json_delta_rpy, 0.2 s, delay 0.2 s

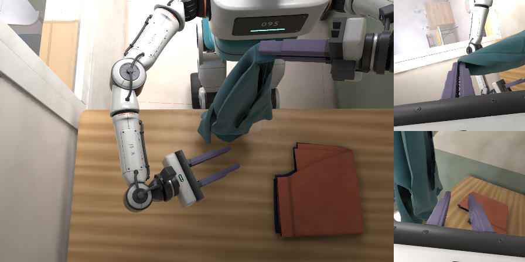R 522 -144 303, -35 88 -31, 93 37 0, 40. L 370 -89 603, -30 -86 -41, 13 39 -91, 3. Base. Camera 673 -240 1193, -25 2 -97, 6 100 0

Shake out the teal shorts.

{"left": {"grip": 0.02}}
